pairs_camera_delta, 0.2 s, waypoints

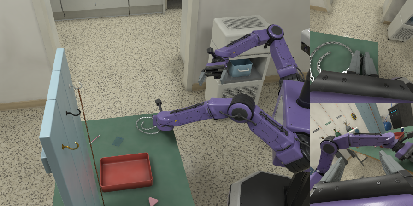R 258 -100 1377, -37 65 -66, -86 4 51, 94. L 28 80 1525, -9 1 100, 99 -10 9, 13. Base. Camera 1056, -1 -77 -64

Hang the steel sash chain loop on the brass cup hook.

R: position x=+0 y=+0 z=+0 | L: position x=+0 y=+2 z=+2 rotation rx=+0.1 ry=-0.1 rz=+0.1
